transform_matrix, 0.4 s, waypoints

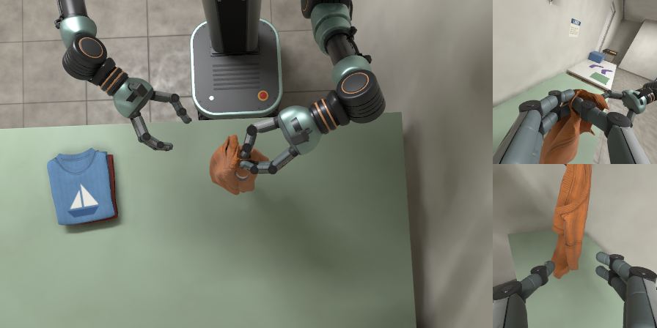R 433 -137 355, 62 69 -38, 79 -54 29, 61, tips 0 -38 146, 12 39 147, -12 39 147. L 510 16 482, 39 -87 -30, -87 -45 18, 0, tips 0 4 142, 12 -8 145, -12 -9 145. Base. Camera 568 10 1215, -6 1 -100, 5 100 1
right matrix: 0.002 0.787 0.616 0.433 0.480 -0.541 0.690 -0.137 0.877 0.295 -0.379 0.355; gripper: 0.061; thumb: 0.000 -0.038 0.146; index: 0.012 0.039 0.147; middle: -0.012 0.039 0.147
left matrix: 0.293 -0.875 0.386 0.510 -0.193 -0.449 -0.872 0.016 0.937 0.181 -0.300 0.482; gripper: 0.000; thumb: 0.000 0.004 0.142; index: 0.012 -0.008 0.145; middle: -0.012 -0.009 0.145
base: 0.000 0.000 0.000

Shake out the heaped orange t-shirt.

right matrix: 0.092 0.730 0.677 0.429 0.224 -0.678 0.701 -0.119 0.970 0.087 -0.226 0.367; gripper: 0.059; thumb: 0.000 -0.040 0.146; index: 0.012 0.038 0.146; middle: -0.012 0.038 0.146
left matrix: 0.293 -0.875 0.386 0.510 -0.192 -0.449 -0.873 0.016 0.937 0.182 -0.300 0.482; thumb: 0.000 -0.013 0.132; index: 0.012 0.006 0.138; middle: -0.012 0.007 0.138
